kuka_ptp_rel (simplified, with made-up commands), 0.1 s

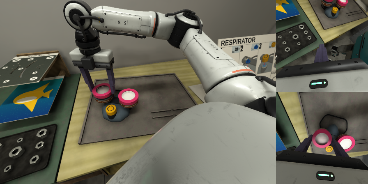R joints 105 38 -90 94 -78 98 -73, 478 -182 114, 0 0 -100, -78 -63 0, 83. L joints 25 66 -5 138 102 -82 8, 337 164 107, 19 -62 -76, -78 -56 26, 0. Torso joints 338. Base. Head -44 43. Camera 130 -58 412, 53 -51 -68, -69 -72 0

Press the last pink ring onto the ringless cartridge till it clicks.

R: PTP_REL {A1 -0.26, A2 0.12, A3 -0.10, A4 0.28, A5 -0.22, A6 -0.28, A7 0.11}
R: GRIP(73.0)
